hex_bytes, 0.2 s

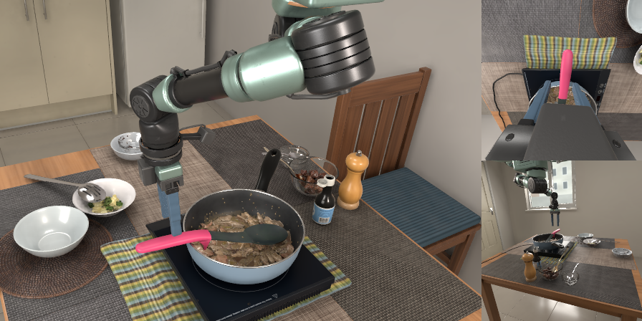R -88 565 691, 8 100 4, -42 0 91, 44. Camera 757, 4 53 85, 100 -7 0

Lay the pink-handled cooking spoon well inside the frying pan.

8417FA7D97EA812800734
